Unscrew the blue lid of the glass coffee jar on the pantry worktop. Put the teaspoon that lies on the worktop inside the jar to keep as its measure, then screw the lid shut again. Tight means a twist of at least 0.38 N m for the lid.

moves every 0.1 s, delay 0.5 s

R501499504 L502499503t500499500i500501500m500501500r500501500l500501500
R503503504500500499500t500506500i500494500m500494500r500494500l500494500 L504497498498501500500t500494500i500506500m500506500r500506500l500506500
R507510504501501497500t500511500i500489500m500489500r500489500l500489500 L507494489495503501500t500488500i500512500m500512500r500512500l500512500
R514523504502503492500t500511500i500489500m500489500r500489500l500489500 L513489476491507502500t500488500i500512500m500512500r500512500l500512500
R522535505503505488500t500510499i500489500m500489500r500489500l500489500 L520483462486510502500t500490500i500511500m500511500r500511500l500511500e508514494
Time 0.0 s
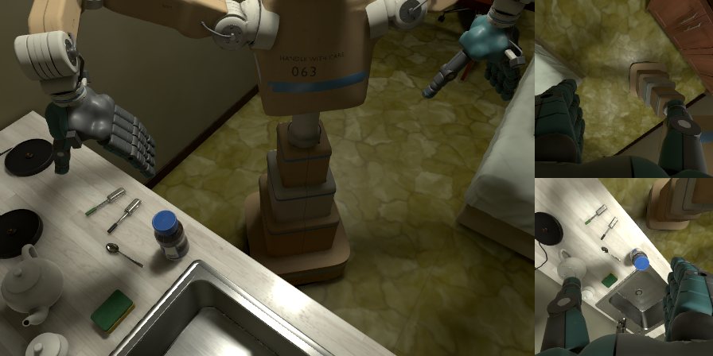C553 R410657389500600500599500515156t500404681i543593684m514593684r486593684l457593684e398598471 L627657446499600500401499485156t500597680i543407683m514407683r486407683l457407683e672594516

R523539507504506485500t500509499i500489500m500489500r500489500l500489500 L522481459485510502500t500490499i500511500m500511500r500511500l500511500e513525489
R518534509505508484500t500510499i500489499m500489499r500489499l500489499e499505495 L520482464486508501500t500490500i500511500m500511500r500511500l500511500e520541477
R515528509504509484500t500510499i500490499m500490499r500490499l500490499e499505496 L518484469488507500500t500490500i500511500m500511500r500511500l500511500e518541476
R514526509504509485500t500510500i500496500m500496500r500496500l500496500 L518486471489507500500t500490500i500511500m500511500r500511500l500511500e511531480
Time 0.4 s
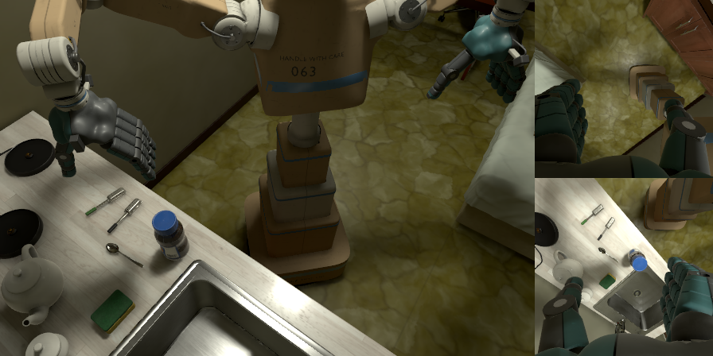C553 R412661389503600501599496513148t500411682i543585684m514585684r486585684l457585684e399597470 L628655442498600496401498489148t500589681i543415684m514415684r486415684l457415684e672595516

R511524511504510483500t500504500i500495500m500495500r500495500l500495500 L518486472489507500500t500490500i500504500m500504500r500504500l500504500e508527481
R509522512504512482500t500504500e484533507 L519487471489506500500t500490500i500504500m500504500r500504500l500504500e507528479
R508522512504513481500t500501500i500499500m500499500r500499500l500499500 L519487470489506499500t500500499i500501500m500501500r500501500l500501500e506529477
R507521512503514479500t500509500i500497500m500497500r500497500l500497500e490524508 L521487466488506499500t500493500i500505500m500505500r500505500l500505500e505533471
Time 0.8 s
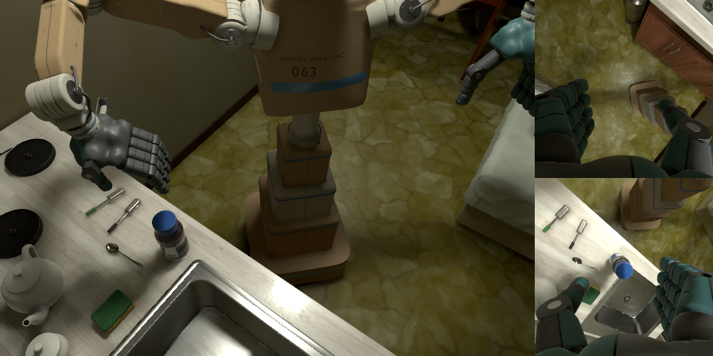C553 R421677390526596506597474502123t500422681i543572684m514572684r486572684l457572684e398600468 L636648424493597477400494504123t500578681i543428684m514428684r486428684l457428684e678606510

R506520512502515477500t500503500i500499500m500499500r500499500l500499500e494519509 L525489462488506499500t500498500i500503500m500503500r500503500l500503500
R505518511501518475500t500505500i500497500m500497500r500497500l500497500 L528492457488507498500t500494500i500502500m500502500r500502500l500502500
R505517511500521472500t500499500i500501500m500501500r500501500l500501500 L529496450488508498500t500500499
R502517510499523471500i500501500m500501500r500501500l500501500 L527503445489508497500t500496500i500502500m500502500r500502500l500502500
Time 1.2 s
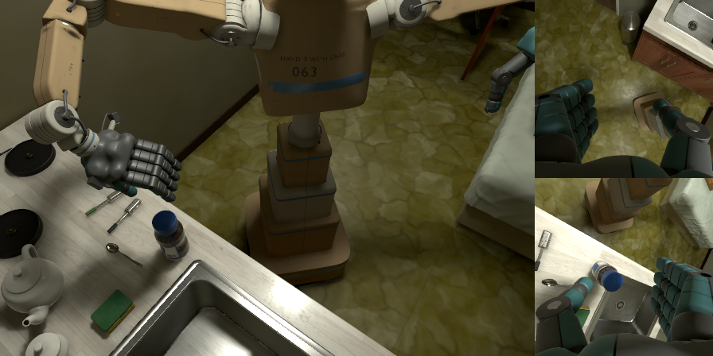C553 R427688393551586506586450485112t500428681i543566683m514566683r486566683l457566683e394608469 L644642410489592463401495515106t500568681i543436684m514436684r486436684l457436684e682617503

R501517510497525471500t500499500i500501500m500501500r500501500l500501500 L522512442492508496500t500500499i500500499m500500499r500500499l500500499
R500517509496527472500 L513519441495509495500
R501516508496528474500 L502527443497511495500t500501500i500499500m500499500r500499500l500499500
R501515508497530475500 L492534446500512494500
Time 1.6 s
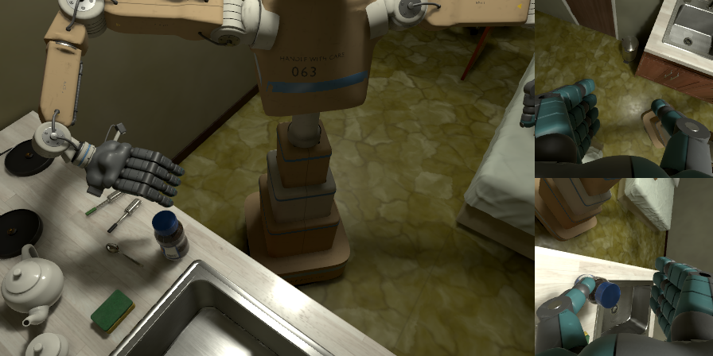C553 R430697396578562492556425466106t500432681i543565683m514565683r486565683l457565683e390618474 L654638391486585449404500527100t500565681i543439684m514439684r486439684l457439684e683630491

R502514509498531477500 L481538451502512494500
R502513509500532478500 L471539456504513493500
R503512509502532478500 L463539462505515493500
R504512510505531478500 L456538468506516493500
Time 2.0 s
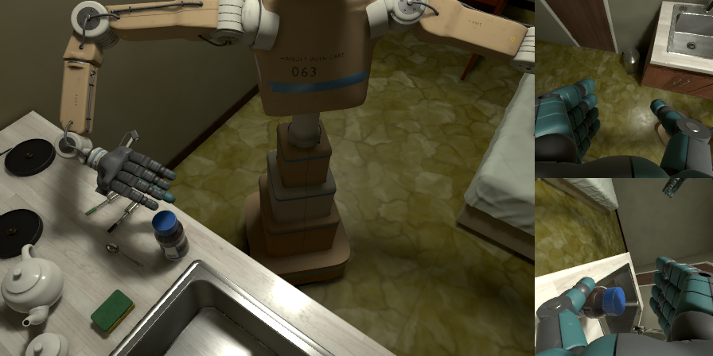C553 R430704398588523458503409458108t500432681i543566684m514566684r486566684l457566684e386638490 L662644365481580444409507541099t500564680i543439683m514439683r486439683l457439683e676646466

R506512510507530478500 L451537474507516492500
R508512510508528477500 L448534479508517492500
R508511510509526476500 L444532484508519492500
R508511509509523475500 L441531490508520492500
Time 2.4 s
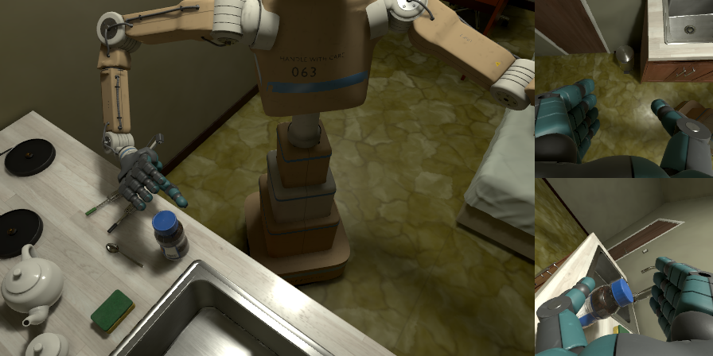C553 R430710400562494421454417470108t500432681i543566684m514566684r486566684l457566684e391657512 L652661344476584452420511559101t500565680i543438684m514438684r486438684l457438684e659655444

R509513508508521474500 L439529495509521491500
R510514507507518473500 L440526500509521491500
R511514505505515474500 L442523505509521491500
R511513504503512477500 L449519508507519492500
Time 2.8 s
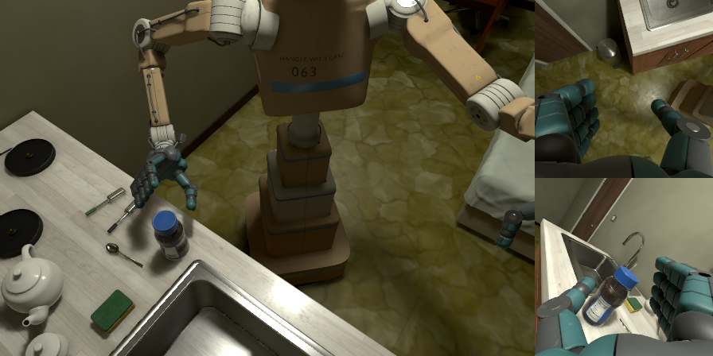C553 R431716403513490401416446495108t500432681i543566684m514566684r486566684l457566684e412679539 L628679333475592471442511581101t500565680i543438684m514438684r486438684l457438684e634657425

R510510503502509483500 L463512508505514494500
R508506502502505489500 L479506507503509497500
L492502505502504499500
hold
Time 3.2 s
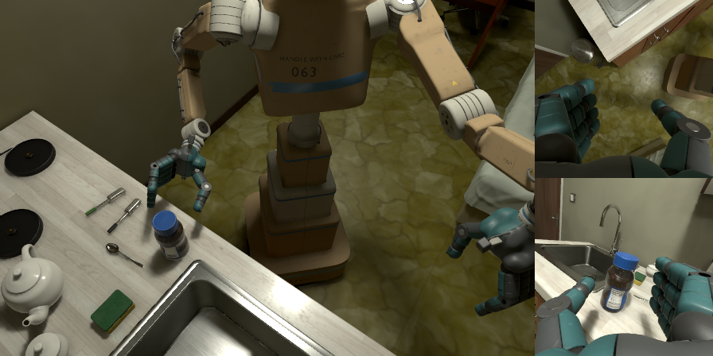C553 R433722405485499401404478515108t500432681i543566684m514566684r486566684l457566684e432691548 L605690332481597488468505595101t500565680i543438684m514438684r486438684l457438684e618656418

hold
hold
L501498502
hold
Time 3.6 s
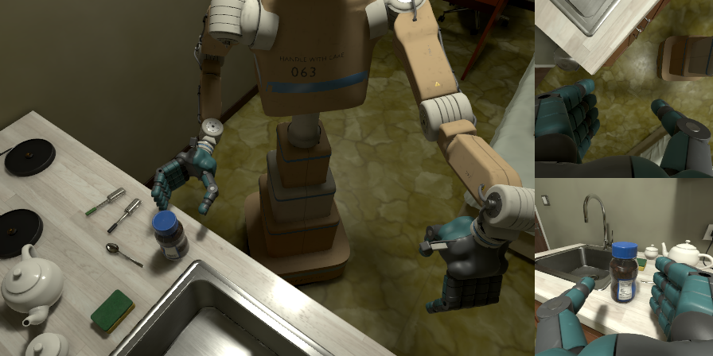C553 R437726405474507404403500526108t500432681i543566684m514566684r486566684l457566684e451699550 L591696334487599498487500599101t500565680i543438684m514438684r486438684l457438684e604654416

R501498503
hold
R501498503
hold
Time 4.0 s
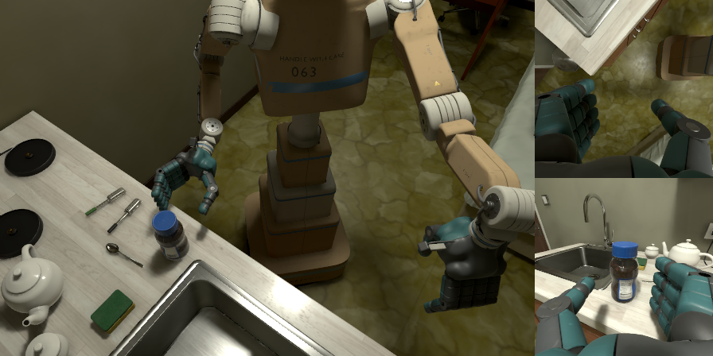C553 R437726405474507404403500526108t500432681i543566684m514566684r486566684l457566684e450699550 L590696334487599499487500599101t500565680i543438684m514438684r486438684l457438684e603654415

hold
R498502494i500499500m500499500r500499500l500499500
R495506486t500504500i500495500m500495500r500495500l500495500
R492509476
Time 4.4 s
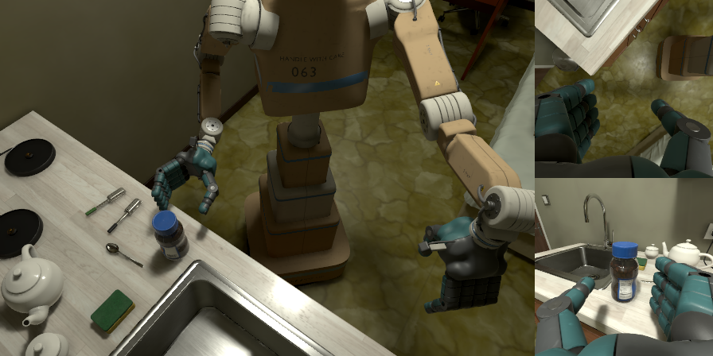C553 R437726406474507404403500526108t500432681i543566684m514566684r486566684l457566684e450699551 L591695334487599499487500599101t500565680i543438684m514438684r486438684l457438684e603654415

R491512470t500504500i500495500m500495500r500495500l500495500
R491510469t500504500i500495500m500495500r500495500l500495500
R492507473t500504500i500495500m500495500r500495500l500495500
R495504480t500504500
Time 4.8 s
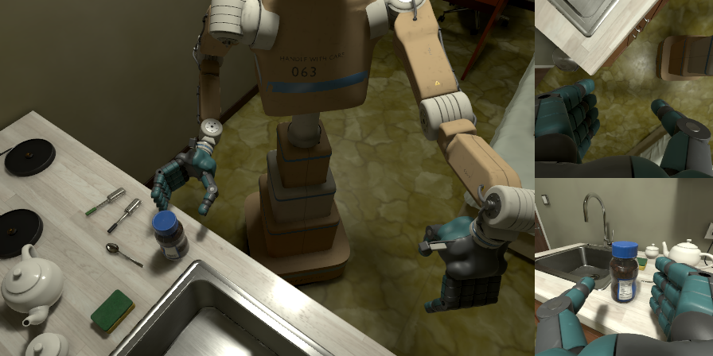C553 R436727404475507404403500525107t500432681i543565683m514565683r486565683l457565683e449699550 L591695334487599499487500599101t500565680i543438684m514438684r486438684l457438684e603654415

R497502487t500504500
R499500495t500504500i500498500m500498500r500498500l500498500
Rt500501500i500499500m500499500r500499500l500499500
Rt500503500i500498500m500498500r500498500l500498500
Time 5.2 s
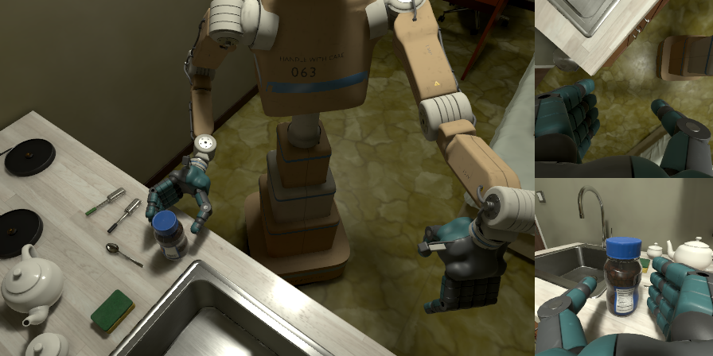C553 R432732391475507403403500525097t500436681i543559683m514559683r486559683l457559683e442706538 L590696334487599499487500599101t500565680i543438684m514438684r486438684l457438684e603654415

R501498501t500501500i500501500m500501500r500501500l500501500
hold
Ri500501500m500501500r500501500l500501500
Rt500502500i500497500m500497500r500497500l500497500
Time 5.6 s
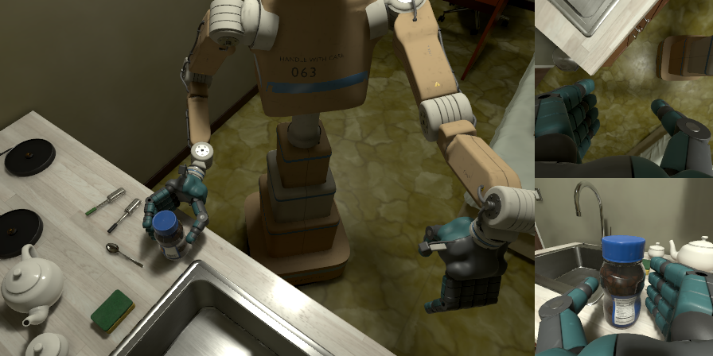C553 R430733385475507404403500525091t500439681i543556683m514556683r486556683l457556683e439708531 L591696334487599499487500599101t500565680i543438684m514438684r486438684l457438684e603654415

Rt500508500i500491500m500491500r500491500l500491500
Rt500512500i500488500m500488500r500488500l500488500
R500499502t500512500i500488500m500488500r500488500l500488500
Rt500512500i500489500m500489500r500489500l500489500
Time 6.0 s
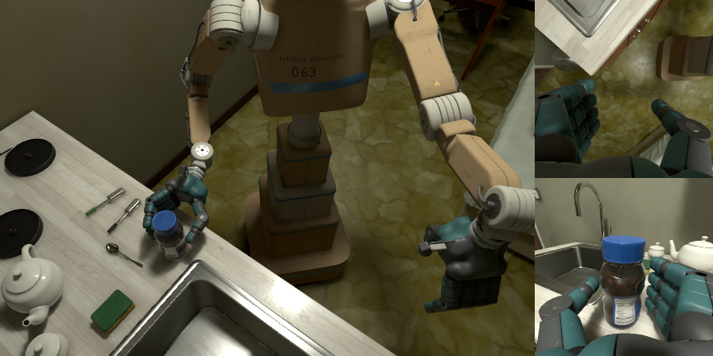C553 R431733385475507404403500525090t500440681i543556683m514556683r486556683l457556683e439708531 L591696334487599499487500599101t500565680i543438684m514438684r486438684l457438684e603654415

Rt500499500i500495500m500501500r500495500l500495500
Ri500495500r500495500l500500499
Ri500494500r500494500l500501500
Rt500500499
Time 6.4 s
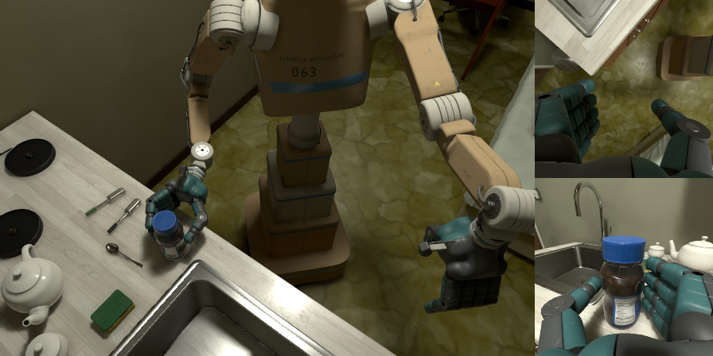C553 R431733385475507404403500526075t500446681i543547684m514547684r486547684l457547684e439708531 L591695334487599499487500599101t500565680i543438684m514438684r486438684l457438684e603654415

Ri500499500m500499500r500499500l500499500
Rt500510499i500496499m500496499r500496499l500496499
Rt500520497i500492498m500492498r500492498l500492498
Rt500528496i500488498m500489498r500488498l500488498
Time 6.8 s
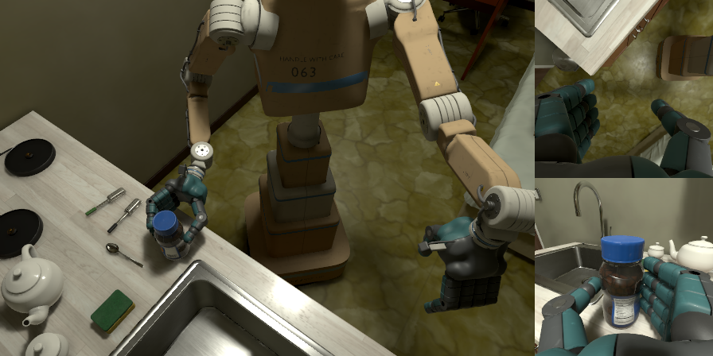C553 R430733385474507404403500526073t500445681i543544684m514544684r486544684l457544684e439708531 L591696334487599499487500599101t500565680i543438684m514438684r486438684l457438684e603654415

Rt500526496i500489498m500489498r500489498
Rt500527496i500488498m500487498r500488498l500487498
R501497502
R501493501
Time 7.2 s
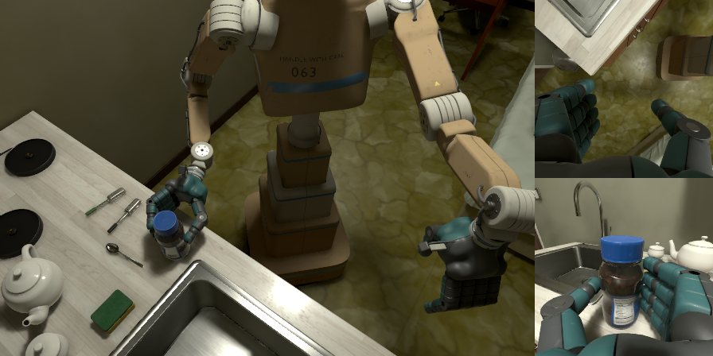C553 R430733385475507404403500526071t500446680i543544684m514544684r486544684l457544684e439708531 L591696334487599499487500599101t500565680i543438684m514438684r486438684l457438684e603654415

R502488500499499500500
R509481498499496500500
R519478495498493501500
R534481490498487501500
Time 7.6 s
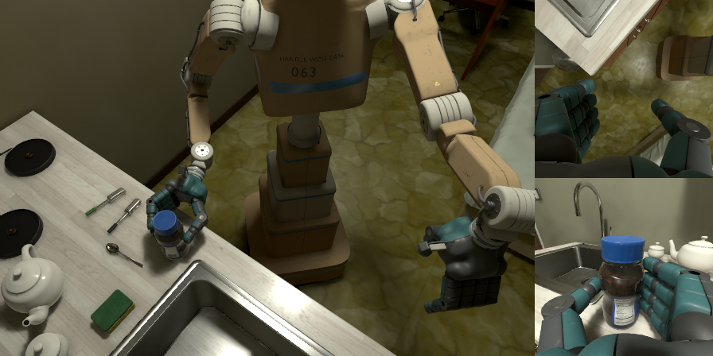C553 R430733385474507404403500526069t500448680i543543683m514543683r486543683l457543683e439708531 L591695334487599499487500599101t500565680i543438684m514438684r486438684l457438684e603654415

R547487486497482500500
R555493484497479499500
R558498484498477499500
R559499483498477499500
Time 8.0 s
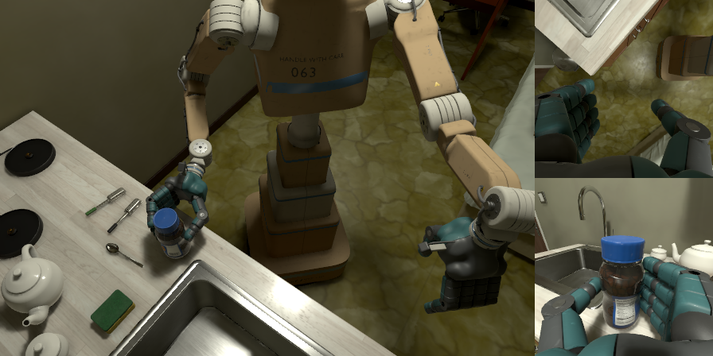C553 R433728384478507403402500522069t500448680i543543683m514543683r486543683l457543683e436707531 L591696334487599499487500599101t500565680i543438684m514438684r486438684l457438684e603654415

R559500483498477499500
R558502483499477498500
R558502482499478498500
R559500482499479498500
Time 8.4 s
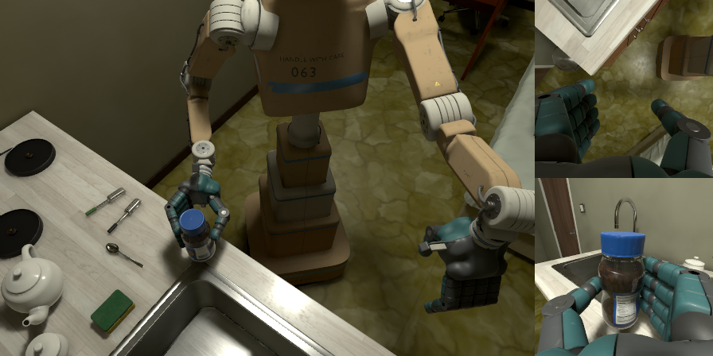C553 R453724378504503400400500496068t500449680i543542683m514543683r486542683l457542683e438710528 L591696334487599499487500599101t500565680i543438684m514438684r486438684l457438684e603654415

R560499482499479498500
R560499483499479499500
R560499483499480500500
R560500484500481501500
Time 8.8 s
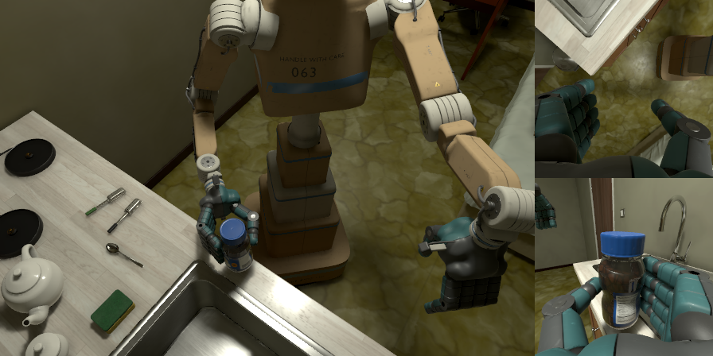C553 R479725369536500407407501464068t500449680i543542683m514542683r486542683l457542683e444717517 L591696334487599499487500599101t500565680i543438684m514438684r486438684l457438684e603654415

R560502484500482502500
R560505484500482503500
R561507483500483504500
R560509481501484505500
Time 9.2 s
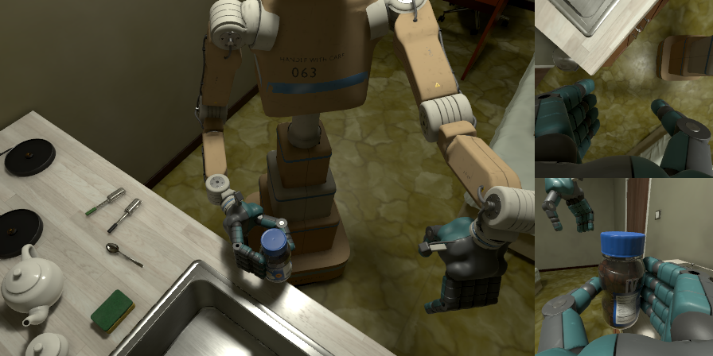C553 R505725361561497421421500439068t500449680i543542683m514542683r486542683l457542683e452723500 L591696334487599499487500599101t500565680i543438684m514438684r486438684l457438684e603654415

R559510480502484506500
R558509478502485506500
R558507478502485506500
R556503478503486506500
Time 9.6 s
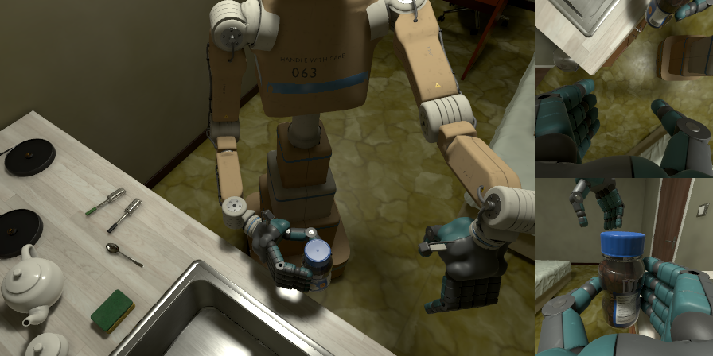C553 R530727353580498439439497421068t500449680i543542683m514542683r486542683l457542683e463726480 L591696334487599498487500599101t500565680i543438684m514438684r486438684l457438684e603655416

R553498480503486506500
R547492483503488506500
R540489488503490506500
R528488494502492505500
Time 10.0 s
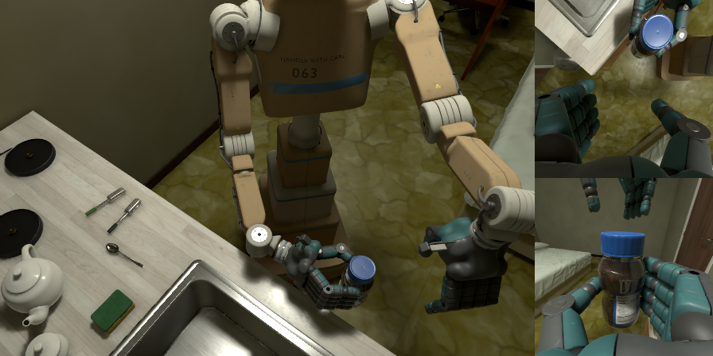C553 R556732344591506459459495409068t500449680i543542683m514542683r486542683l457542683e475721457 L591696334487599498487500599101t500565680i543438684m514438684r486438684l457438684e603655416

R517489498501495504500
R506493501
R501495504
hold
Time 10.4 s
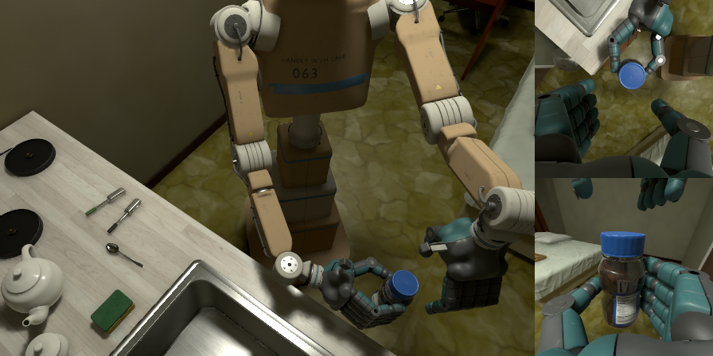C553 R577733335596514478478496403068t500449680i543542683m514542683r486542683l457542683e487706431 L591696334487599498487500599101t500565680i543438684m514438684r486438684l457438684e603655416

hold
hold
hold
R498495505
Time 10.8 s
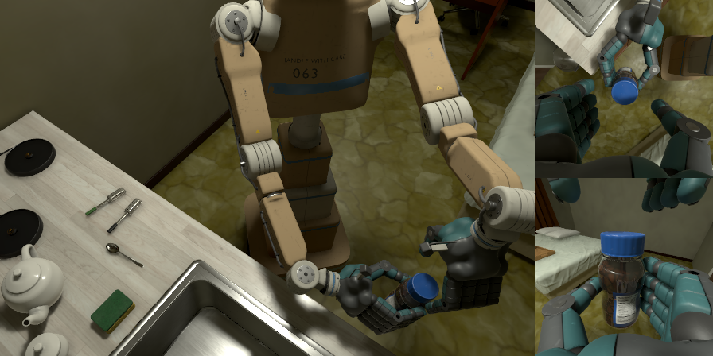C553 R584731333597519484485496401068t500449680i543542683m514542683r486542683l457542683e493695421 L591696334487599499487500599101t500565680i543438684m514438684r486438684l457438684e603656416

R498494506
R498494506
hold
hold
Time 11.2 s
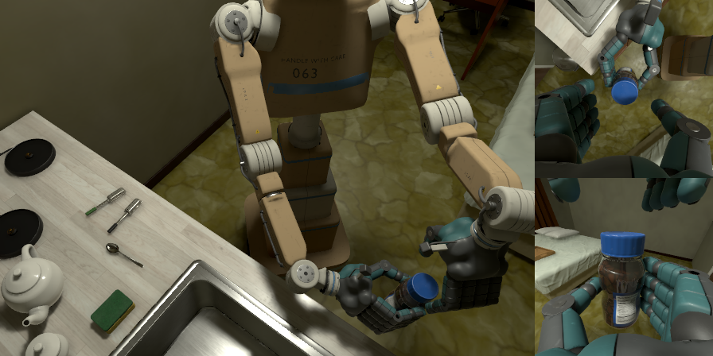C553 R584731333597519484484496401068t500449680i543542683m514542683r486542683l457542683e494695421 L591696334487599499487500599101t500565680i543438684m514438684r486438684l457438684e603655416

hold
L496505503t500495500i500505500m500505500r500505500l500505500
L493512504500500501500t500489500i500511500m500511500r500511500l500511500
L491521505t500488500i500512500m500512500r500512500l500512500
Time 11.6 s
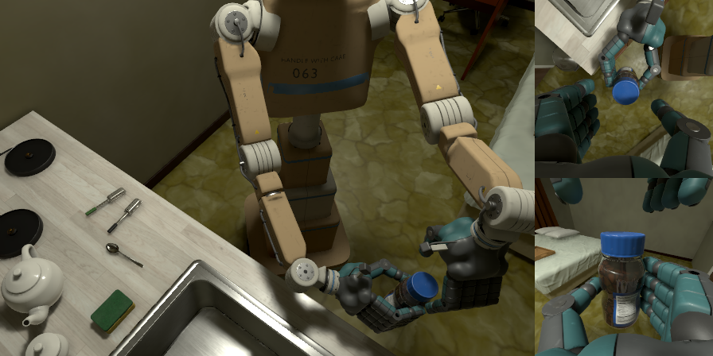C553 R584730333597519484484496401068t500449680i543542683m514542683r486542683l457542683e493697422 L591696334487599499487500599101t500565680i543438684m514438684r486438684l457438684e603655416

L491524504499500501500t500488500i500512500m500512500r500512500l500512500
L493522504t500488500i500512500m500512500r500512500l500512500
L496515503t500488500i500512500m500512500r500512500l500512500
L499507503t500488500i500512500m500512500r500512500l500512500
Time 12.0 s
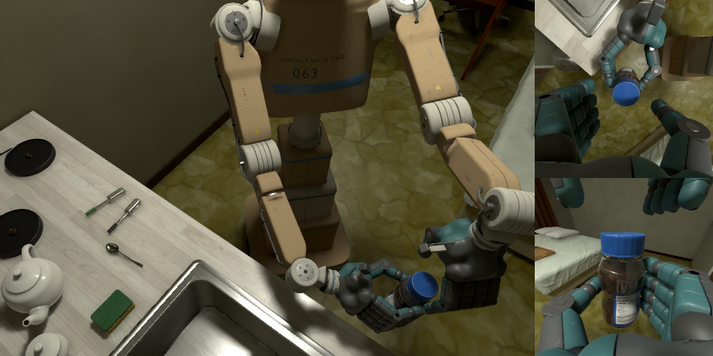C553 R584730333597519484484496401068t500449680i543542683m514542683r486542683l457542683e493697422 L590697334487599499487500599097t500563680i543440684m514440684r486440684l457440684e603656416

Lt500488500i500505500m500505500r500505500l500505500
Lt500501500i500506500m500506500r500500499l500506500
Lt500495499i500502499m500502499r500502499l500502499
Lt500485497i500507499m500507499r500507499l500507499
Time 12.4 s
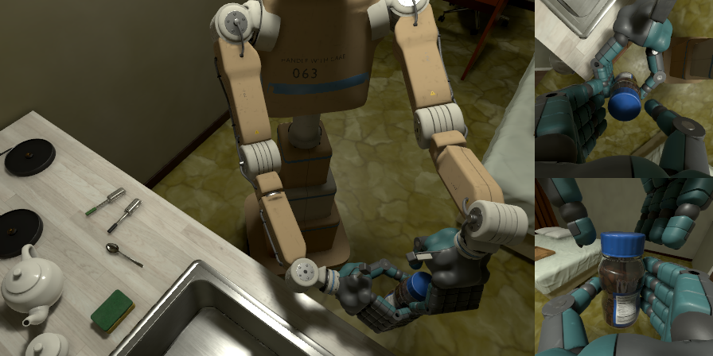C553 R584730333597519484484496401068t500449680i543542683m514542683r486542683l457542683e493697422 L587707334486599498487500599070t500551680i543455684m514455684r486455684l457455684e602662417

Lt500475494i500510498m500510498r500510498l500510498
R498496504 Lt500473493i500511498m500511498r500511498l500511498
Li500512497m500512497r500512497l500511497
hold
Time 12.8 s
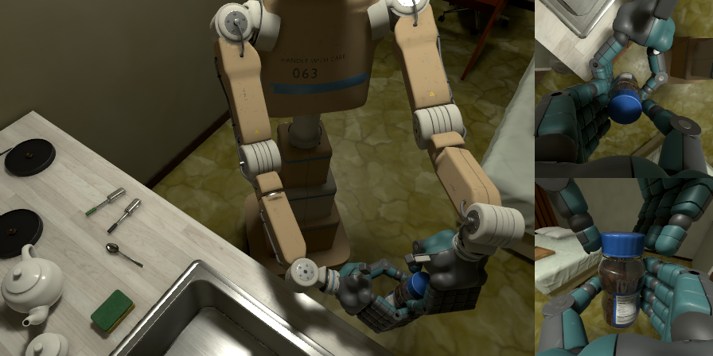C553 R584730333597519484484496401068t500449680i543542683m514542683r486542683l457542683e493697422 L587709334486599498487500599059t500546681i543461684m514461684r486461684l457461684e601663418

L500498503
hold
hold
hold
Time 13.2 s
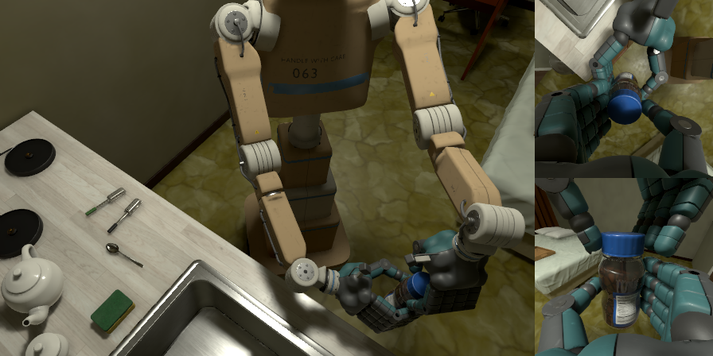C553 R584730333597519484484496401068t500449680i543542683m514542683r486542683l457542683e493697422 L587709334486599498487500599056t500544680i543462684m514462684r486462684l457462684e601663418

hold
L499497504
L498497504501495500500
Rt500525496i500488498 L499498503502486501500
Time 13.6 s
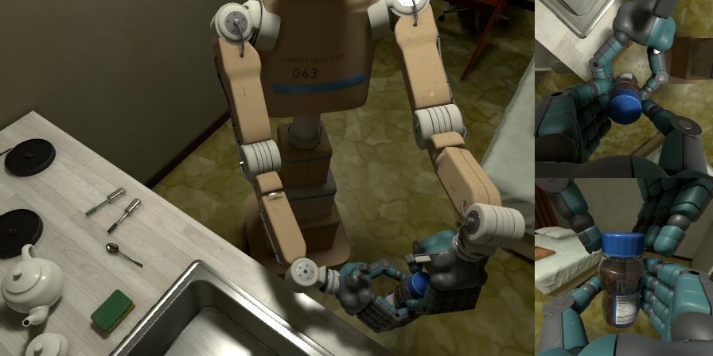C553 R584730333597519484484496401068t500449680i543542683m514542683r486542683l457542683e493697422 L587709334486599498487500599056t500544680i543463683m514463683r486463683l457463683e601663418

R498496504500500500500 L499498503504474501500
L500498503505461501500
L500498503505460500500
L500498504504469500500
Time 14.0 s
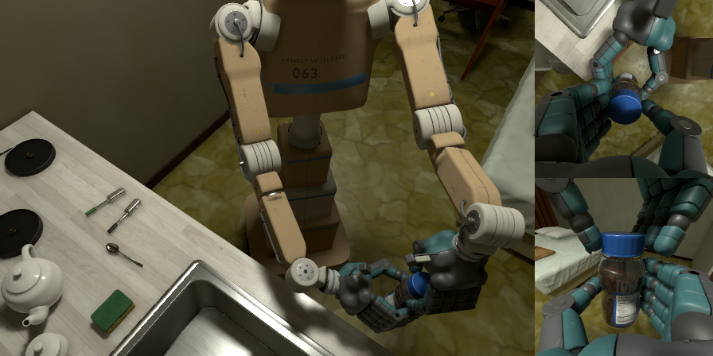C553 R584730333597519484484496401068t500449680i543542683m514542683r486542683l457542683e493697422 L587709334486599498486500599056t500544680i543463683m514463683r486462683l457463683e602663418

L499497504503478501500
L499498504503481501500
L499498504503481501500
L499498503502482501500
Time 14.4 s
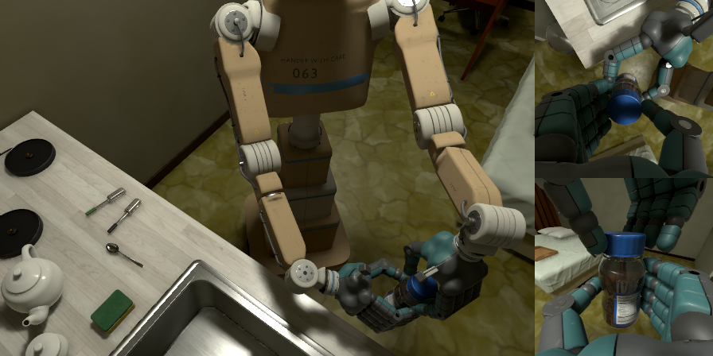C553 R583730334597520486486497401068t500449680i543543684m514543684r486543684l457543684e493696421 L587709334485599498447494584056t500544680i543463683m514463683r486463683l457463683e602663418

L499498504503474501500
L499497504506459501500
L499497504507448502500
L499497504507445502500
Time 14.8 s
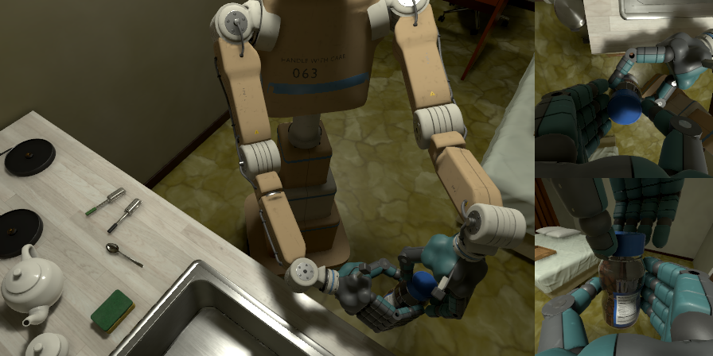C553 R583730334597520485485496401068t500449680i543543684m514543684r486543684l457543684e493697422 L588709334486599499422490561056t500544680i543463683m514463683r486463683l457463683e602663418

L498498504507445502500
L498497504507445502500
L498497504507444503500
L498497504506444503500
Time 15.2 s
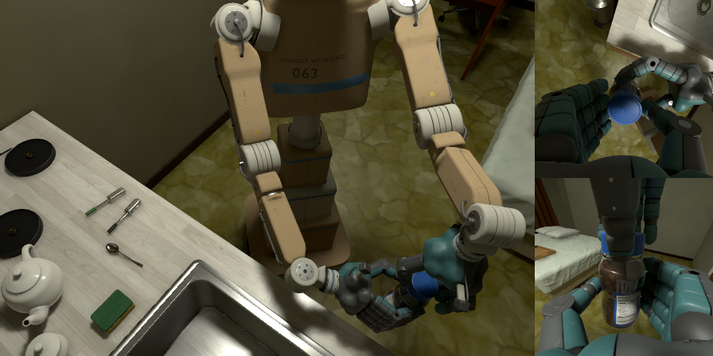C553 R583730334597520484485496401068t500449680i543543684m514543684r486543684l457543684e493697422 L588709334486599498402487516056t500544680i543463683m514463683r486463683l457463683e601663418

L498497504506444502500
L498497503506445502500
L498497502505445502500
L499497502505444501500
